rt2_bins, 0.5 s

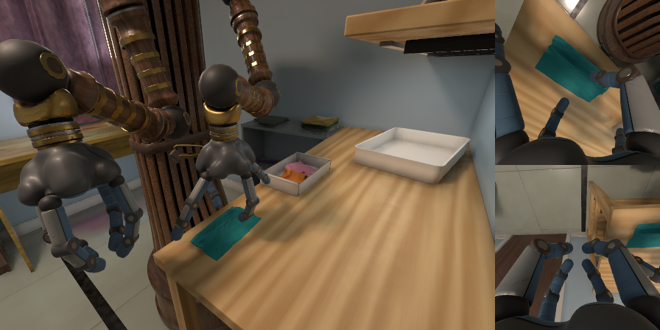R 451 -486 909, 25 0 -97, 67 72 18, 32, tips 0 -26 179, 26 0 178, 0 26 179, -26 0 179. L 475 -226 863, -1 1 -100, -100 1 1, 66, tips 0 46 179, 146 0 158, 0 -40 179, -146 0 157. Base. Camera 825 -540 1178, -62 68 -40, 75 66 -4

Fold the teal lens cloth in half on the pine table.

0 128 128 128 128 128 128 213 128 128 128 128 128 128 128 128 128 128 128 128 128 128 126 128 127 134 195 128 123 126 126 128 130 128 136 125 131 128 131 128 128 128
